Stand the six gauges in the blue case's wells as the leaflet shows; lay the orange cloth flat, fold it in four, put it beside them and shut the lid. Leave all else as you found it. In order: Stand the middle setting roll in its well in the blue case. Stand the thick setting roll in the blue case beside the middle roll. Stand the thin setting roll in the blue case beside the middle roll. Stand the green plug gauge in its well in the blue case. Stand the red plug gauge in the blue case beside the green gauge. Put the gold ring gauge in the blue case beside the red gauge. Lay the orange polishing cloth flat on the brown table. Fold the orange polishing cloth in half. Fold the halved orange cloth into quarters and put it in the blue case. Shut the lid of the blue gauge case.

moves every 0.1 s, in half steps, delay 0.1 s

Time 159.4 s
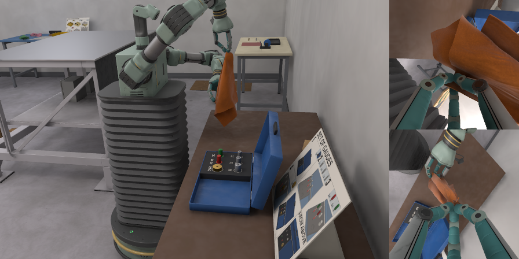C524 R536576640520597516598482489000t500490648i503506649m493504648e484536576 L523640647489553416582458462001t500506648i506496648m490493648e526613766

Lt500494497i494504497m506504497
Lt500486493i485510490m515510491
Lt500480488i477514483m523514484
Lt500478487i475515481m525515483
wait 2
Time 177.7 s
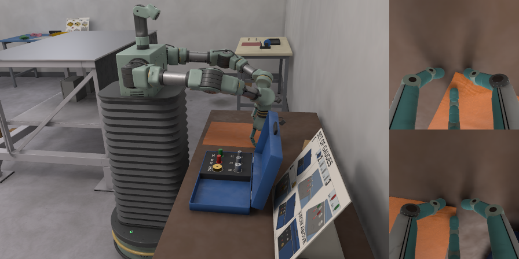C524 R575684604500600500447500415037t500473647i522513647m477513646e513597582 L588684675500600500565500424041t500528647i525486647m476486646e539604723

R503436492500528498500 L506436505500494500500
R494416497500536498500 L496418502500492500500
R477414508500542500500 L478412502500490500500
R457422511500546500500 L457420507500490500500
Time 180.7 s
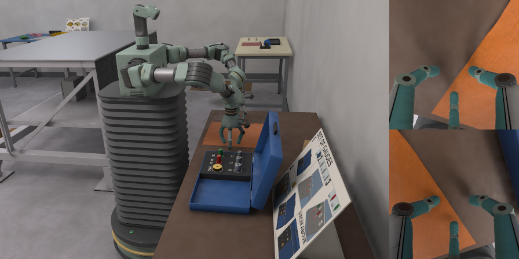C524 R538684609500600502405500468060t500462647i533519647m467519647e502586562 L553683685500600499574500433060t500538647i533481647m467481647e535601750

R498502500
hold
hold
R498502502t500504500i497498500m503498500 Lt500496500i496503500m503502500
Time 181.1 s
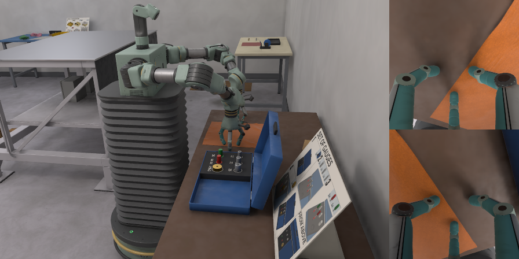C524 R538684609500600502405501468060t500462647i533520646m467519646e502586562 L553684685500600499574499432060t500538647i533481647m467481646e535601749

R500502502t500505500i496497500m504497500 L498500498t500495500i495503500m504502500
R500502504t500505500 L498500496t500495500
R500502504t500505500i496497500m504497500 Lt500495500i495503500m504502500
R498502504t500505500i496497500m504498500 L498500496t500495500i495503500m504502500
R498502504t500505500i496498500m504498500 L498500496t500495500m504502500
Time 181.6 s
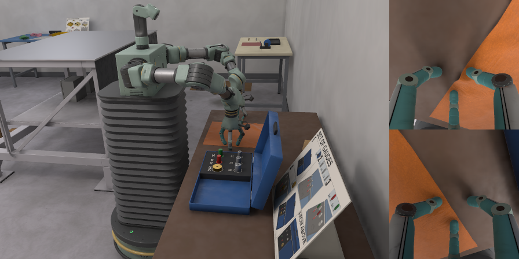C524 R538684610500600502405501468052t500467647i530517646m471517646e502586562 L553684685500600499574499433050t500532647i529484647m471483646e535601749

R498502504t500505500i496498500m504498500 L496500496t500495500i495503500m504502500
R498502504t500505500i496498500m504498500 L496500496t500495500i495503500m503503500
R498502504t500504500i496498500m503498500 L496500496t500495500m503503500
R497502506t500504500i496498500m503498500 L496500496t500495500i495503500m503502500
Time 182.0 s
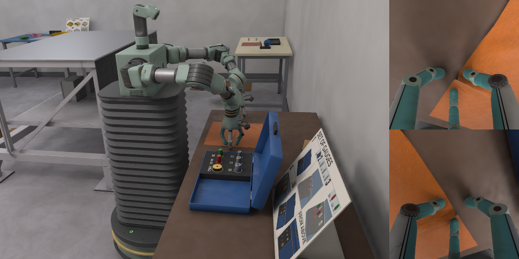C524 R538684610500600502405501468041t500474646i526515646m475515646e502587562 L553684684500600499574499433039t500526647i523487647m475485646e535601749

Rt500504500i496498500m503498500 L498500496t500495500i495503500m503502500
R498502504t500504501m503498501 L498500496t500495500m503502500
R498502504t500504501i496498501m503498501 L496500496t500496500i495503500m503502500
R498502504t500504500m503498500 L496500496t500496500i495503500m503502500
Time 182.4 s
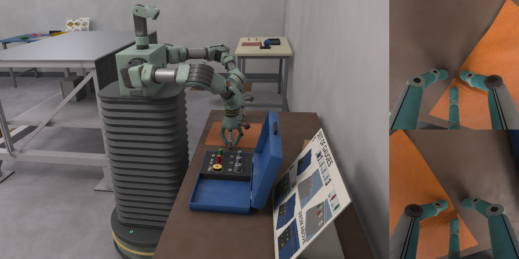C524 R538684611501600502405501468032t500479646i522513646m479513646e502587563 L553684684500600499574499433028t500520646i518490647m479487646e535601748

R498502504t500505500i496498500m503497500 L496500496t500496500m503502500
R498502504t500505500i495497500m504497500 Lt500496501i495503500m503502501
R497502506t500504500 L496498496t500496501i495503500m503502501
R497502506t500504500i496497500m503498500 Lt500496500m503502500
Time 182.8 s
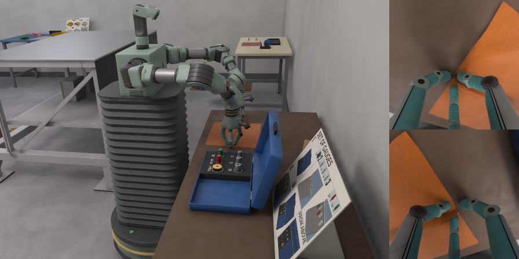C524 R538684612500600502405501468021t500485646i517510647m483511646e503587563 L553684683500600499574499432017t500514647i513493647m482489646e535601747

Rt500504500i495497500m504497500 L496500496t500494500i495503500m504503500
R498502504t500504500i495497500 Lt500494500i495503500m505503500
R498502504t500504500i495497500m503496500 L498500496t500495500i495503500
R498502504t500505500i495497500m504496500 Lt500494500i495503500m504503500
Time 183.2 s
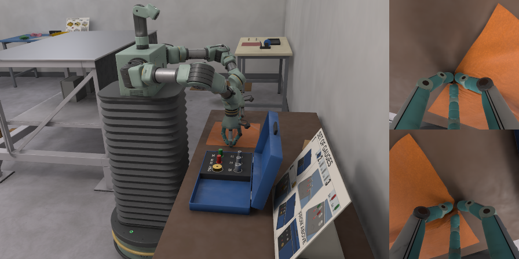C524 R539684613500600502405501468013t500489646i513507647m486510647e503587564 L553684682500600499574499432007t500509647i508496647m486491647e535601747

Ri495497500m504496500 Lt500494500i494503500m505503500
Rt500499500i495497500m504496500 Lt500494500i494504499m505503500
R496504502i494497499m505495499 L496502500t500494499m506504499
R496502502i494496499m501497499 L496502500t500495498i494504497m504503498
